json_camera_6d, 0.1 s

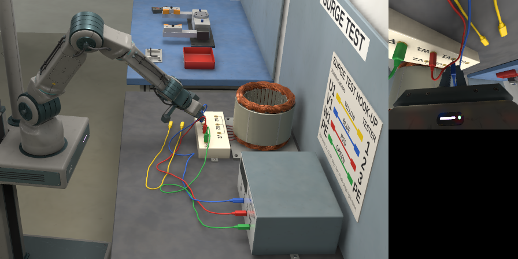R 21 -48 2064, 46 39 80, -69 -40 60, 12. Base. Camera 1115, 5 -85 -52
{"arm": {"position": [0.021, -0.048, 2.064], "rotation": [-0.554, 0.828, -0.089, -0.695, -0.401, 0.597], "gripper": 0.012}, "base": [0.000, 0.000, 0.000]}

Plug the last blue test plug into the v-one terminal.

{"arm": {"position": [0.027, -0.055, 2.069], "rotation": [-0.554, 0.828, -0.088, -0.694, -0.401, 0.598], "gripper": 0.000}, "base": [0.000, 0.000, 0.000]}
